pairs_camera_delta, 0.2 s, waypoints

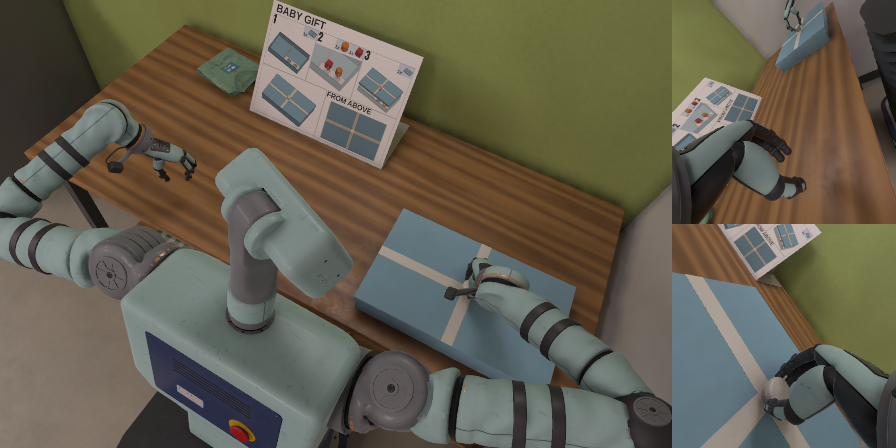R 285 132 1024, -6 55 83, 24 -80 55, 25, tips 12 20 104, 19 57 105, 4 58 104. L -366 -110 1115, -6 55 83, -98 14 -17, 32, tips 13 -17 105, 18 -62 106, 3 -62 105. Base. Camera 994, 7 -55 -83

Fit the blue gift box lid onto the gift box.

R: position x=+0 y=+6 z=+8 rotation rx=-0.4 ry=-0.3 rz=+0.1 grip=-15 thumb thumb_x=+2 thumb_y=+26 thumb_z=-9 index index_x=-1 index_y=-16 index_z=-5 middle middle_x=+0 middle_y=-7 middle_z=-1 | L: position x=+1 y=-1 z=+0 rotation rx=+0.0 ry=-0.1 rz=+0.1 | base forward=+0 left=+0 turn_left=+0.0
